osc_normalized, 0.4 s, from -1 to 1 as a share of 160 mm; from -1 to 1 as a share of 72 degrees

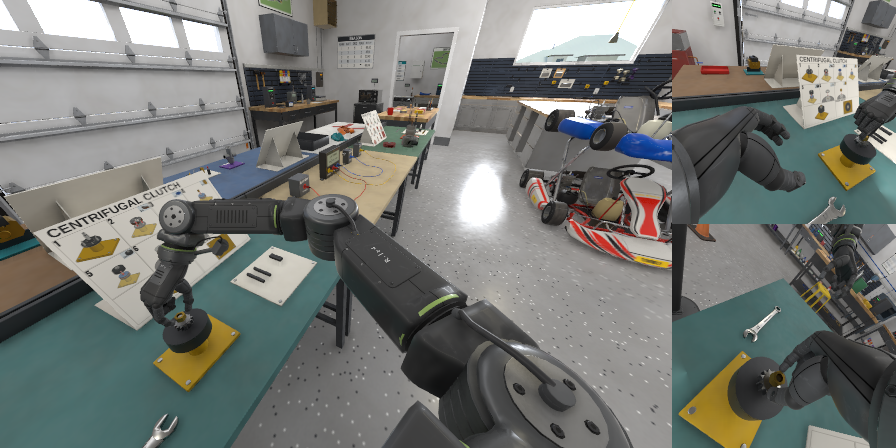R 548 -5 132, 0 0 -100, -42 91 0, 13, tips 12 21 105, 13 58 105, 6 37 62, -8 33 55, -18 32 50. L 432 231 202, 19 -72 -67, -97 -26 0, 46, tips 13 -10 105, 20 -68 105, 5 -69 106, -8 -33 55, -18 -33 50. Base. Camera 120 -58 541, 63 -56 -54, -66 -75 0

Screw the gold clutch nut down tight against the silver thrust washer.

[0.001, 0.001, -0.005, -0.001, 0.001, -0.013, 0.83, -0.001, 0.031, 0.000, 0.001, -0.022, 0.000, 0.000, 0.000, 0.000, 0.000, 0.000, 0.000, 0.000, 0.000, 0.000, 0.000, 0.000, 0.000, 0.000, 0.000, 0.000, -0.14, 0.000, 0.000, 0.000, 0.000, 0.000, 0.000, 0.000, 0.000, 0.000, 0.000, 0.000, 0.000, 0.000, 0.000, 0.000, 0.000, 0.000, 0.000]
